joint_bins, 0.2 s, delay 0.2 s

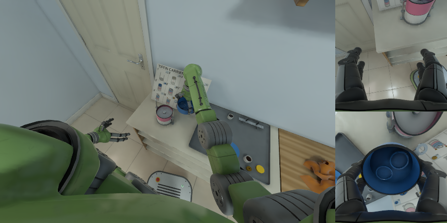R joints -21 20 64 20 49 -134 30, 577 -8 170, -1 -1 -100, 76 65 -1, 108, tips 19 -62 147, 18 62 147, -18 63 147, -18 -62 147. L joints 73 -50 64 92 94 -128 47, 330 375 133, 69 -24 -68, -44 -89 -13, 126, tips 18 74 147, 18 -74 147, -18 -74 147, -18 74 147. Torso joints 751. Base. Camera 103 16 766, 55 12 -83, 21 -98 0

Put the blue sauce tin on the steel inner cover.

117 154 108 126 131 121 136 189 128 128 128 128 128 128 128 128 128 128 128 128 128 126 132 126 128 129 127 255 128 128 128 128 128 128 128 128 128 128 128 128 127 128 128 128
